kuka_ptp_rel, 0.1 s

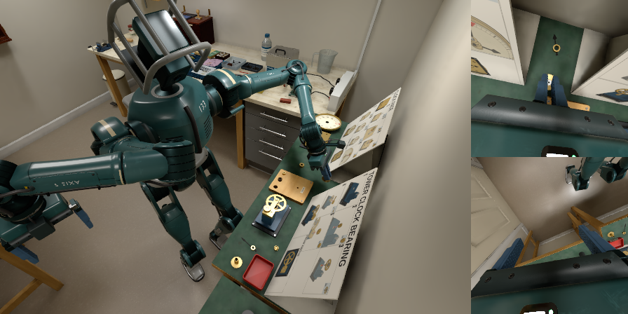R joints 111 -15 68 125 57 99 63, 212 -438 1151, 0 0 -100, 0 100 0, 110. L joints 98 74 -115 117 -124 61 70, 474 364 926, 47 13 -87, 26 -97 -1, 9. Torso joints 411. Base. Camera 694 -318 1671, -53 47 -71, 69 72 -3

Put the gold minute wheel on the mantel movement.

L: PTP_REL {A1 1.06, A2 1.02, A3 0.97, A4 1.58, A5 1.10, A6 1.81, A7 -0.55}
L: GRIP(0.3)
